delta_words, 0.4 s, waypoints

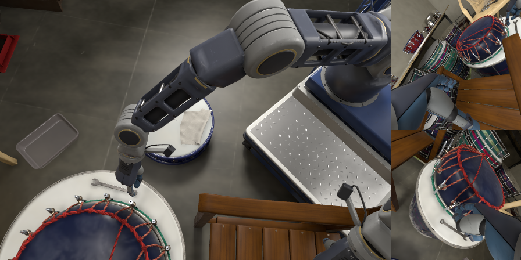R -119 779 190, 11 97 21, -45 24 -86, 0, tips 27 65 79, 24 92 102, 5 34 54, -8 31 50. L 267 618 -19, 0 100 0, 76 0 65, 81, tips 13 10 103, 18 -89 104, 3 -89 105, -11 -90 102. Camera 1306, 5 92 39, 100 -5 0

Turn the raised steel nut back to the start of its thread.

R left 8 down 8 near 14 tipaway 0t501501500i500501500m500500500r500500500 L tipaway 0
